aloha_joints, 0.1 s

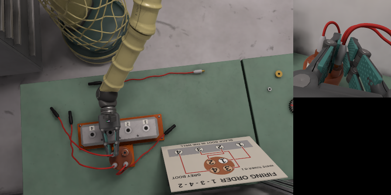R joints 104 -5 -46 111 -144 -60 35, 680 -736 193, 56 -83 0, -83 -56 1, 16. Torso joints 708. Camera 779 -643 1175, -8 16 -98, 89 45 0
[1.808, -0.083, -0.797, 1.938, -2.506, -1.055, 0.611, 0.15, 0.708]

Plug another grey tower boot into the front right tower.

[1.809, -0.083, -0.797, 1.940, -2.510, -1.052, 0.611, 0.00, 0.708]
